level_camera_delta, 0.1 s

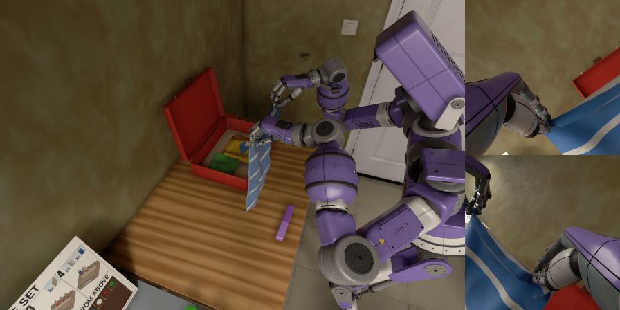R 141 541 858, -57 82 -7, -81 -57 -10, 0, tips 18 42 124, 23 56 126, 4 54 124, -13 50 122. L 60 537 654, -50 82 29, 71 58 -41, 0, tips 13 -38 125, 21 -52 126, 4 -54 126, -13 -47 122. Base. Camera 1009, -2 67 74, 100 3 0

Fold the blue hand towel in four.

R500500499500500500500t500522490i498485494m500496498r500500500 L500500499500500500499t505473489i499517493m501508496r500500500 B500533500
